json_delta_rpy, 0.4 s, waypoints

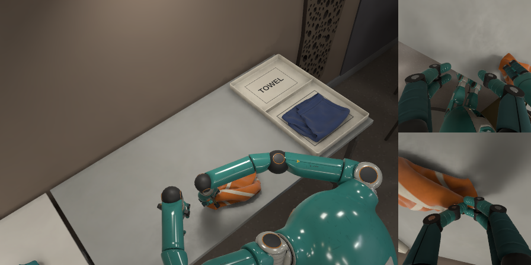R 481 206 854, 16 -21 -97, 3 98 -20, 0, tips 0 -4 143, 12 6 145, -12 6 145. L 406 386 959, 0 -10 -100, 57 -82 8, 49, tips 0 34 145, 12 -33 147, -12 -33 147. Base. Camera -257 657 2367, 55 -32 -77, -57 -82 -7

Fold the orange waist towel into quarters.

{"right": {"position": {"x": -0.7, "y": 6.3, "z": -9.4}, "rotation": {"roll": -0.2, "pitch": -0.3, "yaw": 0.1}, "thumb": {"thumb_x": 0.0, "thumb_y": 13.8, "thumb_z": -7.3}, "index": {"index_x": 0.0, "index_y": -12.8, "index_z": -6.0}, "middle": {"middle_x": 0.0, "middle_y": -12.7, "middle_z": -6.2}}, "left": {"position": {"x": -0.1, "y": 0.0, "z": -0.1}, "thumb": {"thumb_x": 0.0, "thumb_y": -0.4, "thumb_z": 0.1}, "index": {"index_x": 0.0, "index_y": -0.8, "index_z": 0.0}, "middle": {"middle_x": 0.0, "middle_y": -0.1, "middle_z": 0.0}}, "base": {"forward": 0.0, "left": -0.1, "turn_left": 0.0}}
